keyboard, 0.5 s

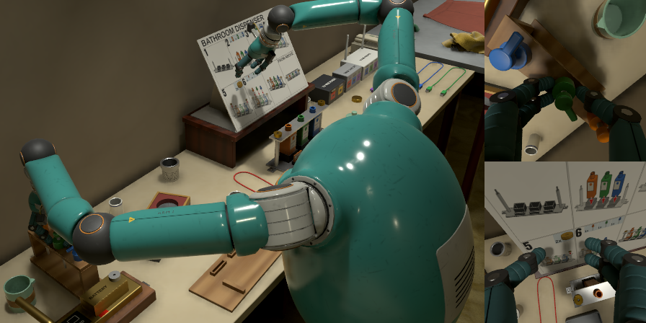R 19 666 1537, -37 82 44, 76 0 65, 50, tips 0 -34 146, 12 33 147, -12 33 147. L -431 855 986, -1 100 1, -100 -1 -2, 25, tips 0 22 145, 12 -21 146, -12 -21 146. Base. Camera 969, 0 54 84, 100 0 0

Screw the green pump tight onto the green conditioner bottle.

L> r31 x18 thumb 0 -8 -2 index 0 8 -2 middle 0 8 -2
